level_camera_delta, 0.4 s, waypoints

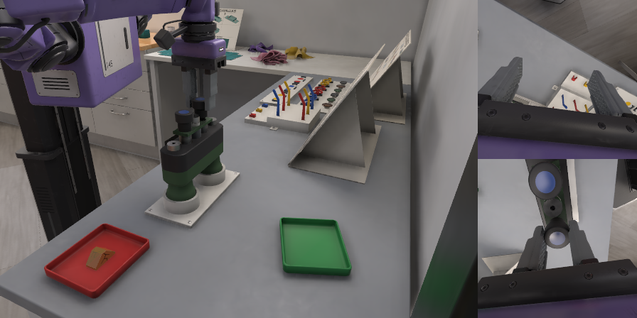R -75 214 673, 0 100 0, -91 0 41, 33. L -100 155 1023, 0 100 0, 10 0 99, 94. Base. Camera 1269, 1 46 89, 100 -2 0

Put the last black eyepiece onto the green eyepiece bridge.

R500508500500500499490 L500500500 B500500500
